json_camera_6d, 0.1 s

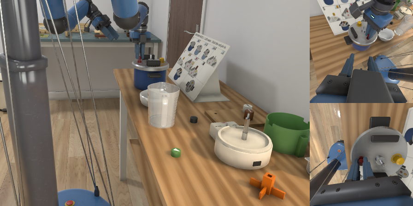R -77 -236 1443, -5 93 38, 92 -11 38, 14. L -215 -345 1499, 65 76 1, -38 33 -86, 42. Base. Camera 488, 5 -93 -37
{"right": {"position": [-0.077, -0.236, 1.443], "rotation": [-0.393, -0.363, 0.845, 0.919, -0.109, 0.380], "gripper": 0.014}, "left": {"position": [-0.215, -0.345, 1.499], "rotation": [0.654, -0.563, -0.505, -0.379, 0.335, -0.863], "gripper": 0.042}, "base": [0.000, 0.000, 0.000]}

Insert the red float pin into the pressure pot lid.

{"right": {"position": [-0.076, -0.228, 1.446], "rotation": [-0.393, -0.361, 0.846, 0.918, -0.108, 0.380], "gripper": 0.000}, "left": {"position": [-0.214, -0.345, 1.501], "rotation": [0.654, -0.563, -0.504, -0.379, 0.333, -0.863], "gripper": 0.042}, "base": [0.000, 0.000, 0.000]}
